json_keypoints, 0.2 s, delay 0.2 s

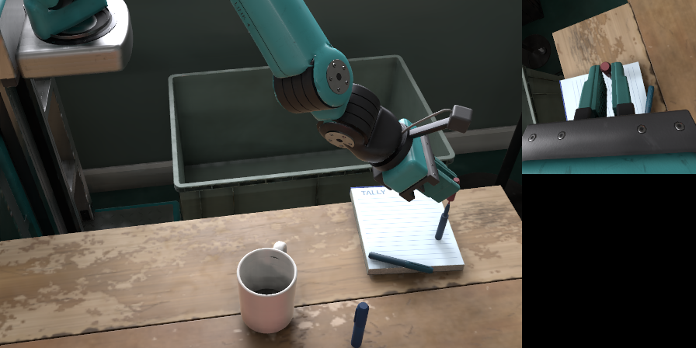R 745 -463 134, 75 -14 -65, -18 -98 0, 10. Camera 413 -1017 743, 9 71 -70, 99 -14 -1
{"arm": {"points": [655.4, -445.8, 211.4, 748.1, -447.7, 133.7, 742.7, -477.4, 133.8]}}

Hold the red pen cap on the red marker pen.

{"arm": {"points": [655.5, -445.7, 199.9, 747.3, -452.7, 122.3, 743.7, -472.4, 122.4]}}
